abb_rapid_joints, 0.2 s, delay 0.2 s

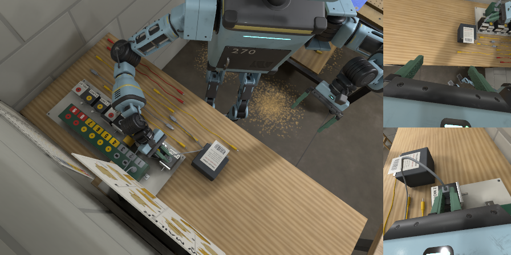R joints 28 58 -20 97 -83 53 -51, 495 -336 84, 47 64 -61, 82 -58 2, 14. L joints 111 60 -75 135 -90 72 -147, 383 154 330, 42 -42 -81, -72 -70 -1, 110. Torso joints 500. Base. Camera 725 -305 1140, -33 6 -94, -3 100 7
T_ROB_R: MoveAbsJ [27.9,58.2,-19.8,96.6,-83.1,53.3,-51.0], vmax, fine, tool0;
T_ROB_R: g_MoveTo 13.9;
T_ROB_L: MoveAbsJ [111.0,59.8,-75.0,134.9,-89.6,72.2,-147.1], vmax, fine, tool0;
T_ROB_L: g_MoveTo 110.0;
Set_torso [499.9];
Set_base [0.0,0.0,0.0];

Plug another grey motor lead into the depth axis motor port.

T_ROB_R: MoveAbsJ [28.8,58.9,-20.6,97.7,-84.3,54.1,-48.5], vmax, fine, tool0;
T_ROB_R: g_MoveTo 26.0;
T_ROB_L: MoveAbsJ [111.4,60.0,-74.7,135.1,-89.4,72.3,-147.0], vmax, fine, tool0;
Set_base [0.1,0.1,0.0];
